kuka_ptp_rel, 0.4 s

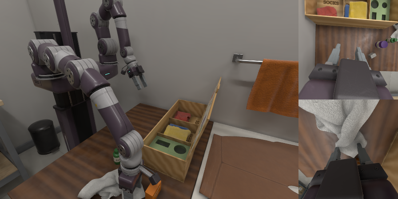R joints 9 96 -7 49 0 41 162, 577 -275 17, 0 -1 -100, -15 99 -1, 55. L joints -6 -19 65 123 2 -20 -2, 344 160 252, 50 -5 -86, -10 -99 -1, 49. Torso joints 846. Base. Camera 793 -530 532, -46 79 -41, 87 50 -1

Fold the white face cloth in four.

R: PTP_REL {A1 -0.18, A2 0.11, A3 -0.02, A4 -0.18, A5 -0.28, A6 0.15, A7 0.45}
R: GRIP(44.3)
L: PTP_REL {A1 0.07, A2 0.00, A3 0.00, A4 0.00, A5 -0.12, A6 0.00, A7 0.06}
